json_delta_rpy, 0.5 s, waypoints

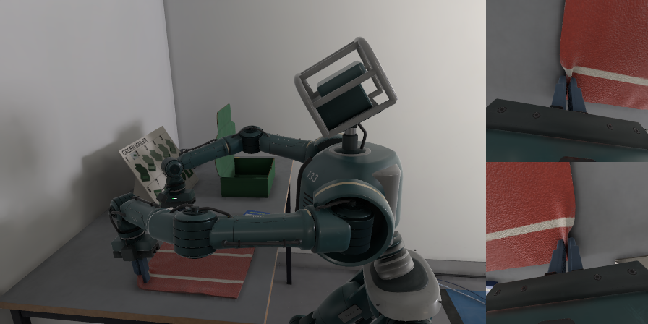R 567 -176 15, -7 1 -100, 100 0 -7, 6. L 571 138 14, -9 -1 -100, -100 3 9, 5. Base. Camera 124 941 600, 18 -94 -30, -98 -17 -5

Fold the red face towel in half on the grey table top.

{"right": {"position": {"x": -4.9, "y": -0.7, "z": -3.9}, "rotation": {"roll": -0.1, "pitch": 0.2, "yaw": 0.0}, "grip": 0.03}, "left": {"position": {"x": -4.9, "y": 0.5, "z": -4.0}, "rotation": {"roll": 0.1, "pitch": 0.0, "yaw": 0.0}, "grip": 0.02}, "base": {"forward": -0.2, "left": 0.0, "turn_left": 0.0}}
